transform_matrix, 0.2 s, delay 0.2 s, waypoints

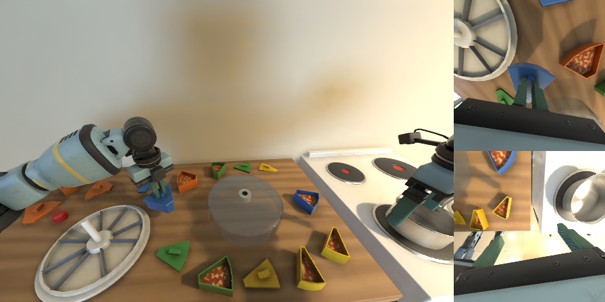R 449 -350 198, 0 -1 -100, 45 -89 1, 110. L 489 282 108, 0 0 -100, 86 -52 1, 11. Base. Camera 181 14 479, 84 13 -53, 15 -99 0
right matrix: 0.892 0.452 0.005 0.449 0.452 -0.892 -0.010 -0.350 0.000 0.011 -1.000 0.198; gripper: 0.110
left matrix: 0.516 0.857 0.005 0.489 0.857 -0.516 -0.003 0.282 0.000 0.006 -1.000 0.108; gripper: 0.011
base: 0.000 0.000 0.000

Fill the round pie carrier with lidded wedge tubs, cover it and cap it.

right matrix: 0.887 0.462 0.003 0.449 0.462 -0.887 -0.013 -0.351 -0.003 0.013 -1.000 0.197
left matrix: 0.772 0.635 0.003 0.478 0.635 -0.772 -0.005 0.303 0.000 0.006 -1.000 0.110; gripper: 0.000
